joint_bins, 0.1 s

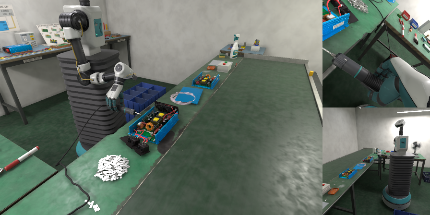R joints 4 1 104 -34 -109 92, 352 -332 26, 4 6 -100, -21 -98 -7, 33, tips 15 19 124, 20 66 126, 4 67 126, -13 67 122, -28 64 109. Torso joints 330. Base. Camera 864 -1184 556, -25 84 -48, 96 28 0

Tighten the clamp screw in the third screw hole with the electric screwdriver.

128 128 128 128 128 128 47 128 128 128 128 128 128 128 128 128 128 128 128 128 128 128 128 128 128 128
